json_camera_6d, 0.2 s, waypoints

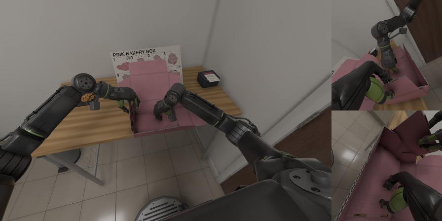R -5 38 688, 27 46 85, -96 8 27, 34, tips 15 22 124, 24 71 125, 6 71 125, -10 41 66, -22 39 60. L -152 -8 581, 16 59 79, -91 40 -12, 19, tips 14 -19 124, 24 -52 126, 6 -54 126, -10 -40 66, -21 -39 60. Base. Head -17 48. Camera 1421, 0 -67 -74
{"right": {"position": [-0.005, 0.038, 0.688], "rotation": [-0.057, 0.887, -0.458, -0.961, 0.075, 0.266], "gripper": 0.034, "thumb": [0.015, 0.022, 0.124], "index": [0.024, 0.071, 0.125], "middle": [0.006, 0.071, 0.125], "ring": [-0.010, 0.041, 0.066], "little": [-0.022, 0.039, 0.060]}, "left": {"position": [-0.152, -0.008, 0.581], "rotation": [0.384, 0.701, -0.601, -0.910, 0.397, -0.118], "gripper": 0.019, "thumb": [0.014, -0.019, 0.124], "index": [0.024, -0.052, 0.126], "middle": [0.006, -0.054, 0.126], "ring": [-0.010, -0.040, 0.066], "little": [-0.021, -0.039, 0.060]}, "base": [0.000, 0.000, 0.000], "head": [-0.291, 0.832]}

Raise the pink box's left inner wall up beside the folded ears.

{"right": {"position": [-0.003, 0.043, 0.691], "rotation": [-0.061, 0.885, -0.462, -0.959, 0.076, 0.272], "gripper": 0.037, "thumb": [0.015, 0.022, 0.125], "index": [0.025, 0.078, 0.126], "middle": [0.007, 0.072, 0.125], "ring": [-0.010, 0.041, 0.066], "little": [-0.021, 0.039, 0.060]}, "left": {"position": [-0.154, -0.008, 0.581], "rotation": [0.374, 0.702, -0.607, -0.924, 0.338, -0.178], "gripper": 0.013, "thumb": [0.015, -0.026, 0.124], "index": [0.024, -0.051, 0.125], "middle": [0.006, -0.052, 0.125], "ring": [-0.010, -0.040, 0.066], "little": [-0.021, -0.039, 0.060]}, "base": [0.001, 0.000, 0.000], "head": [-0.290, 0.832]}
